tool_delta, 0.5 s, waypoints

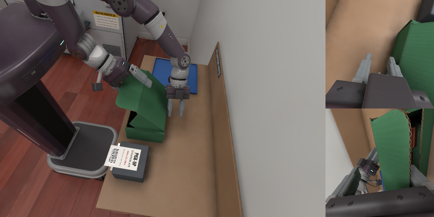R -43 447 400, 74 67 -9, -67 74 7, 94. L 114 576 388, 2 84 -54, -100 -1 -5, 40. Base. Camera 656, 8 81 58, 99 -10 0

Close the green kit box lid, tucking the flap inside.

R500502510503501500500 L500500500500500499500 B500500500
